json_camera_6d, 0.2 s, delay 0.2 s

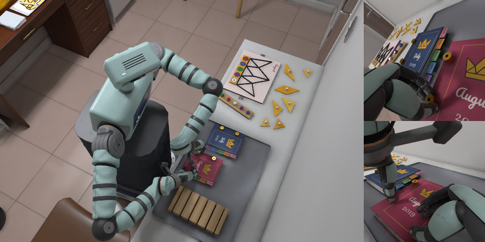R 30 222 1475, 10 -26 96, 99 8 -8, 23, tips 13 22 104, 20 57 105, 5 58 105. L 80 149 1517, 1 50 87, -79 54 -30, 14, tips 13 -25 105, 20 -52 105, 4 -52 106. Base. Camera 1438, -2 -50 -87
{"right": {"position": [0.030, 0.222, 1.475], "rotation": [0.059, -0.962, -0.266, 0.994, 0.082, -0.078], "gripper": 0.023, "thumb": [0.013, 0.022, 0.104], "index": [0.020, 0.057, 0.105], "middle": [0.005, 0.058, 0.105]}, "left": {"position": [0.080, 0.149, 1.517], "rotation": [0.618, 0.678, -0.399, -0.786, 0.539, -0.301], "gripper": 0.014, "thumb": [0.013, -0.025, 0.105], "index": [0.020, -0.052, 0.105], "middle": [0.004, -0.052, 0.106]}, "base": [0.000, 0.000, 0.000]}

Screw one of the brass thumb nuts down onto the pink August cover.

{"right": {"position": [0.030, 0.223, 1.478], "rotation": [0.067, -0.962, -0.265, 0.994, 0.089, -0.070], "gripper": 0.024, "thumb": [0.013, 0.022, 0.104], "index": [0.019, 0.056, 0.105], "middle": [0.004, 0.060, 0.107]}, "left": {"position": [0.080, 0.149, 1.517], "rotation": [0.619, 0.678, -0.397, -0.785, 0.540, -0.303], "gripper": 0.024, "thumb": [0.013, -0.022, 0.105], "index": [0.020, -0.057, 0.105], "middle": [0.005, -0.058, 0.105]}, "base": [0.000, 0.000, 0.000]}
